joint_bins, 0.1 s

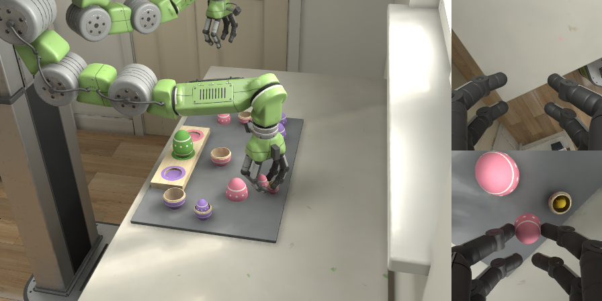R joints -4 20 51 27 41 -121 3, 616 -159 87, 0 0 -100, 74 67 0, 25, tips 19 -19 147, 18 22 147, -18 13 144, -18 -13 144. L joints 51 -20 89 44 59 -147 69, 342 513 156, 0 0 -100, -49 -87 0, 43, tips 18 30 147, 18 -29 146, -18 -29 146, -18 29 146. Torso joints 685. Base. Camera 800 -1234 946, -21 79 -57, 97 23 -3

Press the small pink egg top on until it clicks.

124 140 117 122 125 133 129 20 128 128 128 128 128 128 128 128 128 128 128 128 128 128 128 128 128 128 128 89 128 128 128 128 128 128 128 128 128 128 128 128 128 128 128 128
